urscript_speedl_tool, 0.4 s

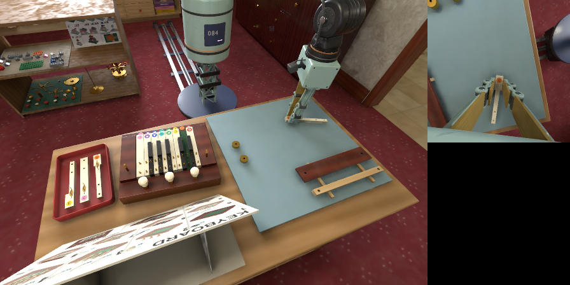R 320 529 565, 0 100 0, 6 0 100, 24. Camera 1332, 2 78 62, 100 -2 0

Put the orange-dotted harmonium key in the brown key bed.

speedl(in_tool([-0.001, 0.001, -0.014, 0.00, 0.00, 0.00]), a=5)
rq_move(234)
